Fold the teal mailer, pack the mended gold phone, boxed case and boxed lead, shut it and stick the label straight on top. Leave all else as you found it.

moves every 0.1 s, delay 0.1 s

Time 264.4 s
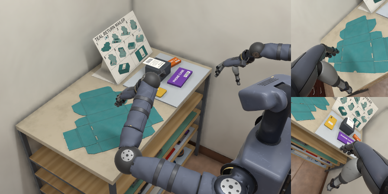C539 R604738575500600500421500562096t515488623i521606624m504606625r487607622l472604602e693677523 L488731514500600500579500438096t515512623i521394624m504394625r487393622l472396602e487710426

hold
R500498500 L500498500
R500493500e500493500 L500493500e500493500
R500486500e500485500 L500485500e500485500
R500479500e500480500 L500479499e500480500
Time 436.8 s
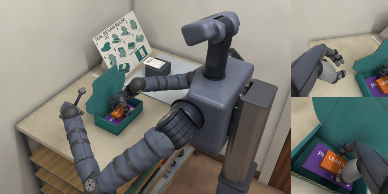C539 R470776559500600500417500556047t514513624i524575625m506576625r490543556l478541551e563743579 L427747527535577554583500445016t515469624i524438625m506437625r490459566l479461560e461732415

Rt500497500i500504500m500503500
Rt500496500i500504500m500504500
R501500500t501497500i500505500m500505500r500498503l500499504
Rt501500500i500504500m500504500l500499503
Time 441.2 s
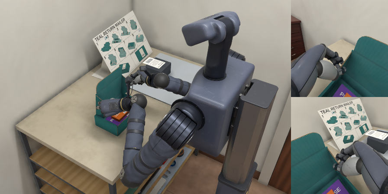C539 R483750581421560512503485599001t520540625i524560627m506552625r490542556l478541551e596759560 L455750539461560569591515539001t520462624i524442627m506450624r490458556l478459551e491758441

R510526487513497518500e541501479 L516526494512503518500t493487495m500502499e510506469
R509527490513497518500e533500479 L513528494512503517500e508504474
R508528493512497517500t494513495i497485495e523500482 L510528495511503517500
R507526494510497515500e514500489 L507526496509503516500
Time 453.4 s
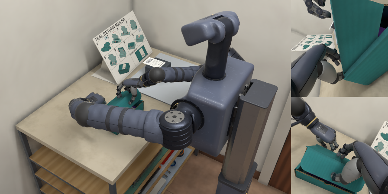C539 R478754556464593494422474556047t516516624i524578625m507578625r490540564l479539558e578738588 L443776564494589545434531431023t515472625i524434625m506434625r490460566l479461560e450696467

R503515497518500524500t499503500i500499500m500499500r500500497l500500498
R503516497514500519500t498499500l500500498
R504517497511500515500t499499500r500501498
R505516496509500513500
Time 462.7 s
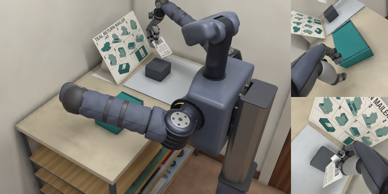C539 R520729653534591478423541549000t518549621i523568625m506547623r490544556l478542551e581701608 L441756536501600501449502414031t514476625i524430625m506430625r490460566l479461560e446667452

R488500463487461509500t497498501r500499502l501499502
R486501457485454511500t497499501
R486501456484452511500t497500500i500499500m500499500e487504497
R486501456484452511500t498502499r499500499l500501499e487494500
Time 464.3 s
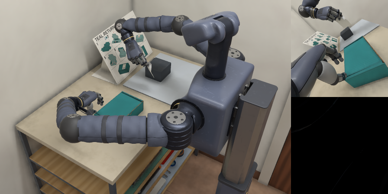C539 R503733600550585514523503403000t519550621i523565624m506547624r490543556l478542551e538672593 L446755544525588541455547424031t514476625i524430625m506430625r490460566l479461560e443695439

R486506466495454493500e460484462 L505500510517500490500e507535500
R482508467496451495500e467491465 L505500509516499491500
R478510468498450497500e472494467 L503501506510499494500
R474509469499450498500e476493467
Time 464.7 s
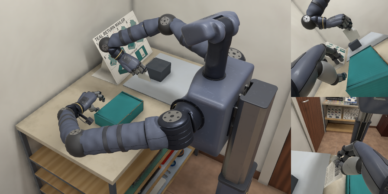C539 R497735589541583538574493434000t519550621i523565624m506547624r490543556l478542551e526668581 L448754548534574558462567436031t514476625i524430625m506430625r490460566l479461560e446706439

R471509470500450499500e481492469
R470510471500450500500e487496478
R470510472500450500500e492501487
R472510475499452500500e496504495 L501500500
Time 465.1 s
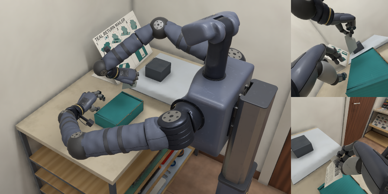C539 R481740575501583556599491512000t519550621i523565624m506547624r490543556l478542551e517665567 L448754549535572560464570438031t514476625i524430625m506430625r490460566l479461560e446708440

R478508481500462501500e499506501
R485505487500474501500e500504502
R492502494500487500500
R498500498500496500500
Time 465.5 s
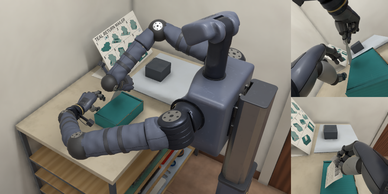C539 R472743567473583549581491559000t519550621i523565624m506547623r490543556l478542551e517667567 L448754549535572560464570438031t514476625i524430625m506430625r490460566l479461560e446708439

hold
hold
hold
R500500501
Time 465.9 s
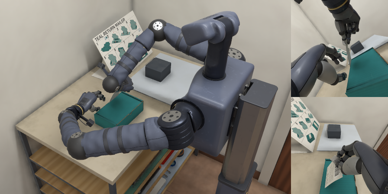C539 R472743567473583549580491560000t519550621i523565624m506547623r490543556l478542551e517667567 L448754549535572560464570438031t514476625i524430625m506430625r490460566l479461560e446708439

R500500501
R501500501
hold
hold
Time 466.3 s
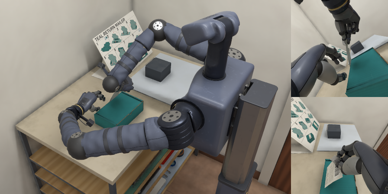C539 R472743567473583549580491559000t519550621i523565624m506547623r490543556l478542551e517667567 L448754549535572560464570438031t514476625i524430625m506430625r490460566l479461560e446708439

R500501500 L501500501
R502508498 L504501507
R506516496 L507503513
R509520495500501501500e498516502 L509504516500501500500
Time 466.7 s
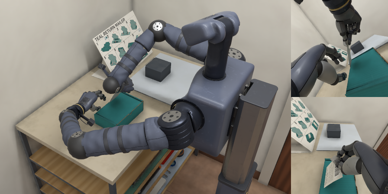C539 R472745567473583549580491559000t519550621i523565624m506547623r490543556l478542551e517668567 L449755551535572560464570438031t514476625i524430625m506430625r490460566l479461560e446708440

R510520493501501502500e498518502 L509505516
R511520491502500503500 L509505516
R513520490503500504500t497499501i500502501m500499500e498517500 L509504515
R512521491503500504500t496495502i500504501m500501501e498521500 L509503515
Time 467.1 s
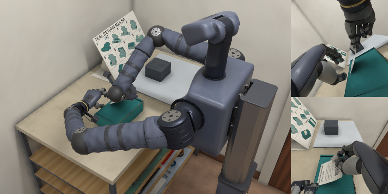C539 R477754564470581551581493559000t520551621i523565624m506546623r490543556l478542551e516674568 L453757558536572560463570438031t514476625i524430625m506430625r490460566l479461560e448710447

R509521494503500504500r500499501l501500501e499523501 L508503514
R505514497502500503500t496497501i500501500 L505502509
hold
hold
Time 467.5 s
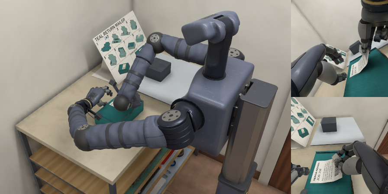C539 R480761562466577554581495558000t519549622i523569625m506546624r490542557l479542552e515683568 L455758563536572560463570438031t514476625i524430625m506430625r490460566l479461560e449712452

hold
Rt497499500m500501500
Ri500499500 L502501502
Rt497500500 L508505511
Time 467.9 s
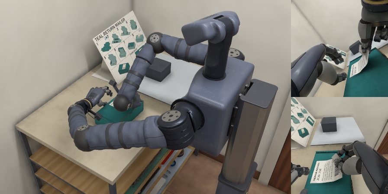C539 R480761561466577554581495558000t519550621i523568625m506546623r490542557l479542552e515683568 L455758563536572560464570438031t514476625i524430625m506430625r490460566l479461560e449712452

R500500500 L514509520
R501502500501500501500r500501499 L515511521500499500500
R502505499501500502500i500499500m500499500l500500499 L511512515
R502506498501500502500t497500500e501510501 L506512507
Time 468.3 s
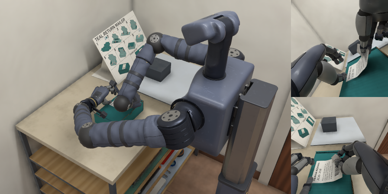C539 R480762561465576555581495558000t519550621i523567625m506546623r490543557l479542551e515683568 L461763571535572560464570438031t514476625i524430625m506430625r490460566l479461560e453715459

R501505498501500502500m500500499e502510503 L502511502
R500502499501500501500t497495501i500499500m500504500r499499502l500499501 L501507500
Rt496486502i500498500m501512501r500496504l501498506 Lt500503500
Rt496480503m501517502r500498508l501498505 Lt500506501
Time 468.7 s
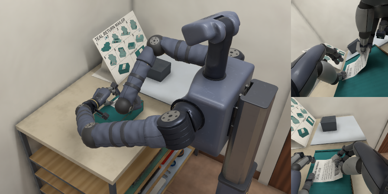C539 R480763561464575556581496558000t518546622i523566625m506550623r490541558l478540553e515686568 L461765571535571560464570438026t515472624i524430625m506430625r490460566l479461560e454717460

Rt496481502m500516502r500499507l500499503 L500503500t500507501
R501500500t498487501i500498500m500513501l500500502 Lt500508501
Rt499496501m500504501r500500502 Lt500509501
Rm500499500r500500501l500500502 Lt500510501
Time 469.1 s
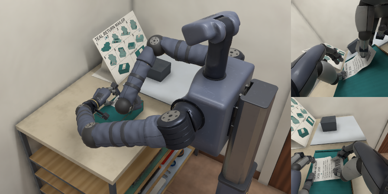C539 R480763561464575555581496558024t515527624i524565625m507567625r490540565l478539557e515686568 L462765571535571560464570438026t515472623i524430625m506430625r490460566l479461560e454717460

Rt500502500i500500501r500500501l500500502 Lt500511502
Ri500500501 Lt500511502
Lt499512502
Rl501500501 Lt499512502
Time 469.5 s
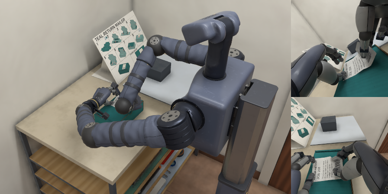C539 R480763561464575556581496558021t515529624i524565626m506565625r490540566l478539559e515686568 L462765571535571560464570438027t515473624i524430625m506430625r490460566l479461560e454717460

Lt499513502
Lt499513502
R501500500i500500499 Lt499514501
R509500494
R517499487 Lt499515501
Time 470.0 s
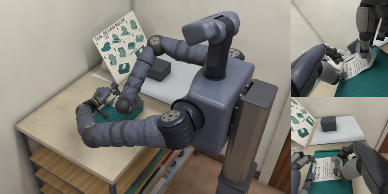C539 R481763560464575556581496558020t515529624i524564625m506565625r490540566l479539559e516686568 L462765571536571560464570438028t515474624i524430625m506430625r490460566l479461560e454717460

R521498484
R523494484500500499500 Lt497516502
R521485485498500497500e499488500 Lt496515502
R517478488497500496500e498474496 Lt496515501
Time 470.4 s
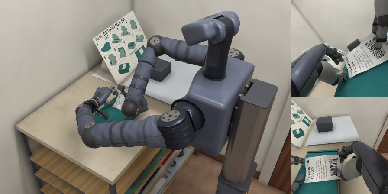C539 R489762554464575555581496559020t515529624i524564625m506565625r490540566l479539559e516686568 L462765571536571560464570438030t517475624i524430625m506430625r490460566l479461560e454717460

R509485493i500501500e498479496 Lt496515501
R502495498
Lt496515501
Ri501500501
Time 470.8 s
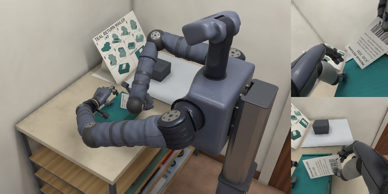C539 R494756551467578553581495559021t515529624i524565625m506565625r490540566l479539559e515679567 L462764571536571560464570438030t516476624i524430625m506430625r490460566l479461560e454717460

hold
Lt495515501
hold
R498501501i499500500
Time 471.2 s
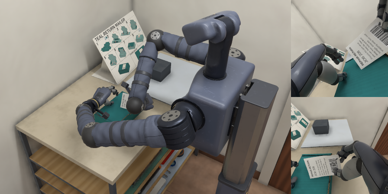C539 R494756551467578553581494559021t515529624i525565626m506565625r490540566l479539559e515679567 L462764571536571560464570438030t516476624i524430625m506430625r490460566l479461560e454717460

hold
Ri499499499 Lt495515501
hold
hold
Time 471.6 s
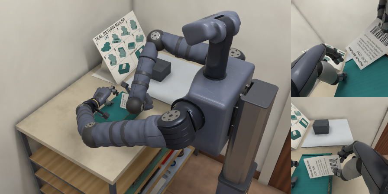C539 R494756551467578553581494559020t515529624i524565626m506565625r490540566l479539559e515679567 L462764571536571560464570438030t516476625i524430625m506430625r490460566l479461560e454717460

Lt494516500
L497505500499500501500
L495498498497500502500
R499500501499501500500i500501500 L492489495494500504500
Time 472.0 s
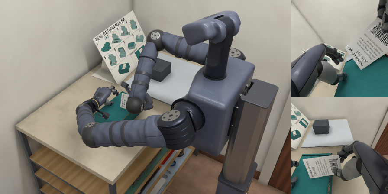C539 R494756551467578553581494559020t515529624i523564625m506565625r490540566l479539559e515679567 L462764571536572560464570438031t515476624i524430625m506430625r490460566l479461560e454716461

R497499504492503504500 L491486493491500506500
R494498509483504509500 L492488492488501508500t499503500
R494497513478505511500 L493492491485501509500t504490500
R495498515476506512500 L494496492483500510500t505486500
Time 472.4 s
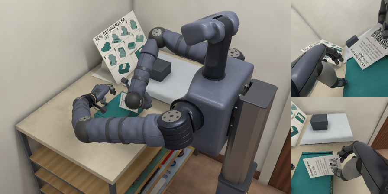C539 R492756552464582545583506556021t515529624i523565625m506565625r490540566l479539559e519677574 L458760568530581550459558430045t510491625i524430625m506430625r490460566l479461560e449705459

R494500514475507513500i501500501 L494498491483500510500
R493501513474507514500 L493498491483500510500
R493504512474506514500 L492498490483500511500
R493507512475506514500i500499500 L493498491483500510500
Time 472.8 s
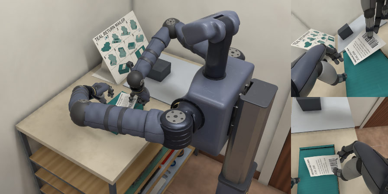C539 R489756557451585517583540538021t515529624i524565626m506565625r490540566l479539559e536677592 L455760563517595528452533419032t515478625i524430625m506430625r490460566l479461560e448688462

R494509511477506513500 L496499494489500507500
R495510509479505511500
R495510506482504509500i499500499 Lt500499500
R495509504486504507500
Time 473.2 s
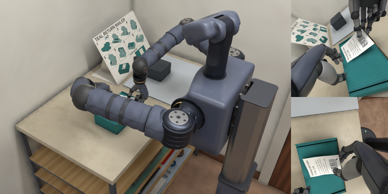C539 R485760561435575492575566510020t515529624i524564626m506565625r490540566l479539559e558686605 L453759560507599512450514415032t515477625i524430625m506430625r490460566l479461560e450678467

R497506502492502505500 L499500500
Re505499502
hold
hold
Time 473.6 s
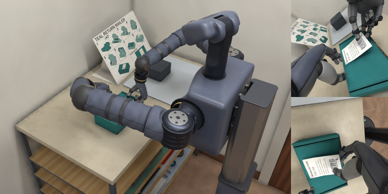C539 R484762562430570486571571501020t515529624i523565625m506565625r490540566l479539559e562687606 L452759560507599512450514415031t515476625i524430625m506430625r490460566l479461560e450678467

R501500500500500499500
R501500500
L505502506498500501500e503502507
Ri501500501 L513507518495500503500e510506522
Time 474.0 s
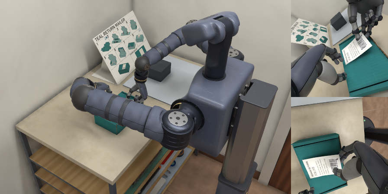C539 R484761562430570486571570501020t515529624i523565625m506565625r490540566l479539559e562687606 L452759560507599512450514415031t515476625i524430625m506430625r490460566l479461560e450678467

L520511528493500504500e517510533
L522513531493500504500e521512535
L518515525494500504500
Re499500500 L510517514e512520516
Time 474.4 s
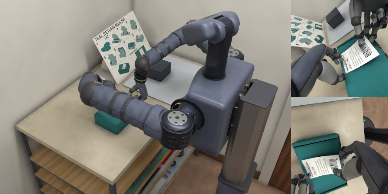C539 R484761562430570486571570501020t515529624i524565626m506565625r490540566l479539559e561687606 L459764570503600503449504414031t515476625i524430625m506430625r490460566l479461560e456682479

L503516504499500501500e504520504
Ri499500499 L499510499e501510500
L500508498e500505500
L500508498i499500500e499504499
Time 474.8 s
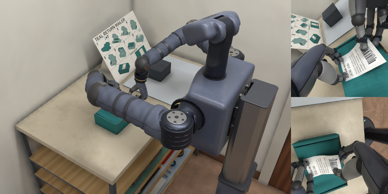C539 R484761562430570487571570501021t515529624i525565626m506565625r490540566l479539559e562687606 L462768574501600500449501414031t516476625i524430625m506430625r490460566l479461560e459687484

Le499504498
L500508497
L501508497
L503508496t499501500
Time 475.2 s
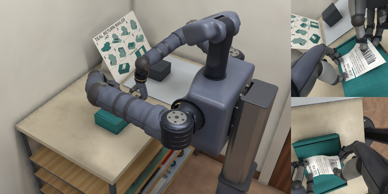C539 R484761562430570486571570501021t515529624i524565625m506565625r490540566l479539559e561687606 L462768574500600500449500414030t515476624i523430625m506430625r490460566l479461560e459687484

L504508495
R499500501 L505508494
L507508493t502502500
L510508492t503502501i501500501m501500501
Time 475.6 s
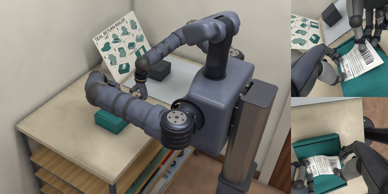C539 R484761562430570486571570501020t515529624i523565625m506565625r490540566l479539559e561687606 L463768573500600500449500414030t512475624i523430625m506430625r490460566l479461560e458686482

R499500501 L510508491t505503501
Ri500500501 L510508491t506502501
R498500501 L510508491t506502501m501498501
L510508491
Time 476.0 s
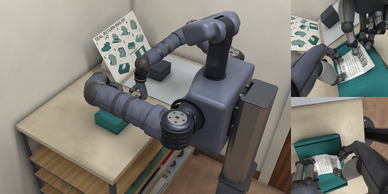C539 R484761562430570486571570501021t515529624i523565626m506565625r490540566l479539559e561687606 L467768570500600501449501414030t513476624i524431626m506431625r490460566l479461560e457683481

L508508492e497502496
L506508494i501499500m500498501e497505497
hold
Ri501499499 Lt503501500i501498500m500498500
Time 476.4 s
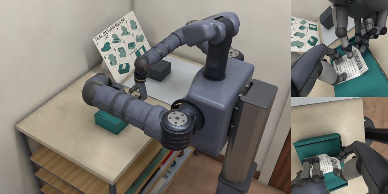C539 R483761562430570486571570501021t515529624i523565626m506565625r490540566l479539559e561687606 L469768569500600501449501414031t515477625i524431626m507431625r490460566l479461560e456683479

hold
Ri500498499
R501500500
R507500496
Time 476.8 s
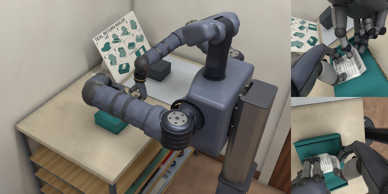C539 R483761562430570486571570501021t515529624i524565625m506565625r490540566l479539559e561687606 L469768569500600501449501414031t515477624i524430625m507430625r490460566l479461560e456683479

R513499491
R517498488 Lm500499501
R519497487t500497500i499499498m500503500 L500508497
R522493488499503500500t500488500i499507498m500512500 L501508495t497501501i499499500
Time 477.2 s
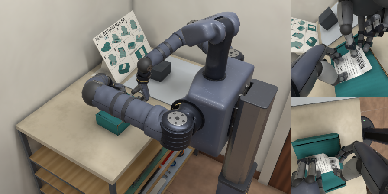C539 R488761559430570486571571501022t515529624i525568626m506565625r490540566l479539559e564687606 L470768568501600500449501414032t521477624i525430625m507430625r490460566l479461560e456683479

R524486491499506499500t500482500i499515498m500518500 L504508492t495499500i499501500m499500501
R526478497500510499500i498515498 L507509490t494495499i499504499m499502500r500500498l500499498
R528474502500513499500i497510498 L507509490t494496499i499505499m499504499r500500497l501500497e497499495
R527474511500516499500i496506498 L507510489t495497500r500500497l501500497e496504495
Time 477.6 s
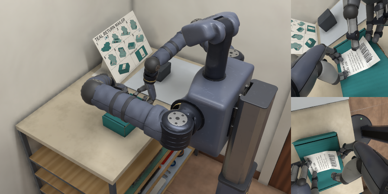C539 R497755557428569494570571493056t515512624i525585625m506582625r490540566l479539559e571684608 L473767566501600501449501414025t520471623i524431625m506431625r490460565l478461559e455680478

R523477520500517499500i499499500 L509511489t497500500i500502500r500500497l501499497e497501495
R519481526500518499500i501496501 L511509489t500502500r500500497l500500498e498498496
R518482529500518499500 L512509489t503504502i501499501m500499501l500499498
R519484529500518499500i501497501 L512509489t503505502i500497501r500499499
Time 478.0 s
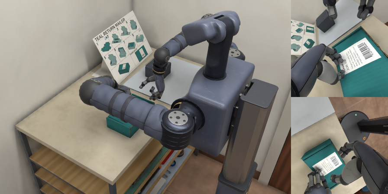C539 R506746564429570509567571478059t515511624i523586624m506583625r490540566l479539559e581680610 L476768564500600501449501414019t513468622i523434624m506433624r490460562l479460555e454679477

R518483529500517500500 L513509488r500499500l500500501
R518484530500517500500 L513509488t503506502m500498501r500500501
R518483530500518500500 L512509488r500500502l500501502
R516485527500516500500e524495495 L509509491r500500502
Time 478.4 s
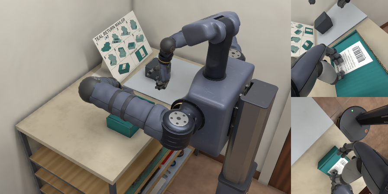C539 R514739577434570527559571461057t515511624i524583625m506583625r490540566l479539559e596679609 L480768561500600501449501414022t512469623i523432625m506433624r490459561l479460556e454676476

R513487523500514500500 L505509494498500499500t503505501r500500502l501500502
R508493514500509500500 L503509495t503506501i501497501m501497501r500500502l500500502
Lt505507501r500500502l500500502
R499500501 Lt505507501i502496501m501496501r500500502l500500502
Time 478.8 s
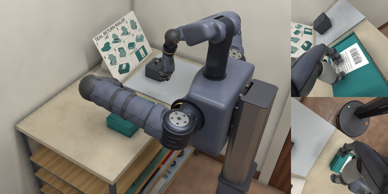C539 R520734587440570539550571450057t515511624i524583625m506583625r490540566l479539559e605678608 L482768560500600501450501414024t512472623i523433625m506433624r490459564l479461558e455674476

Lt505507501
L502508496i502495501m501496501
L502502498t503506501m500496502
L503495500i501495501m500496502
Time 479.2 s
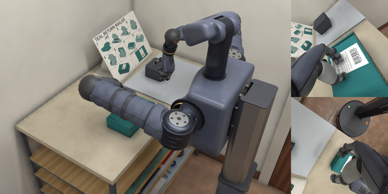C539 R520734587441570540550571450057t515511624i524583625m506583625r490540566l479539559e605678608 L482768559500600501450501414029t516476624i524432625m506431624r490459566l479461560e455674476

R500500500 L509494503499499500500t500501501
L515498506500497500500t498497500i499501500m500499500
L513506504500497500500m500502499
L505511501t498497499i499503499
